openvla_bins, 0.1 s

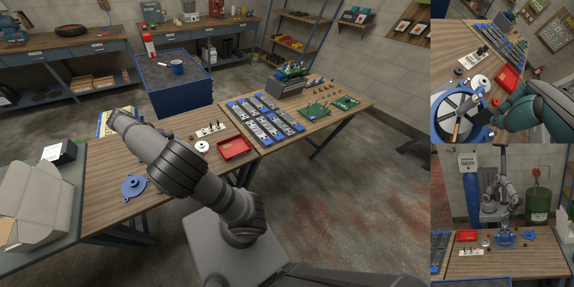R -204 5 630, -2 61 79, 92 -29 25, 0, tips 13 31 105, 14 44 106, 6 37 55. Base. Camera 659, 0 -63 -78

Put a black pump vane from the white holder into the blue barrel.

128 129 129 128 128 128 0 128 128 128 128 128 128 128 128 128 128 128 128
